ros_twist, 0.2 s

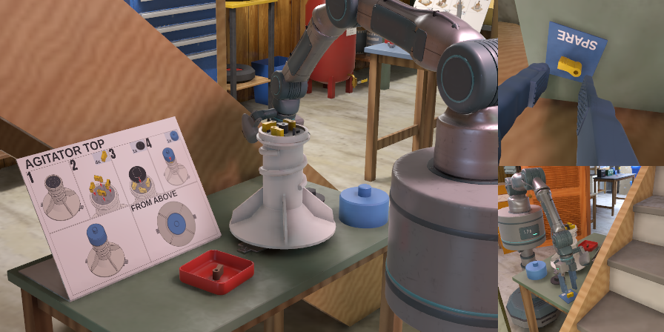R 778 -40 55, 23 2 -97, -10 100 0, 41. Base. Camera -925 1053 778, 81 -48 -34, -51 -86 0

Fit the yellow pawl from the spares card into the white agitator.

twist: {linear: {x: -0.006, y: -0.011, z: -0.052}, angular: {x: 0.00, y: 0.00, z: -0.09}}
gripper: {position: 0.041}
cmd_vel: {linear: {x: 0.000, y: 0.000}, angular: {z: 0.00}}
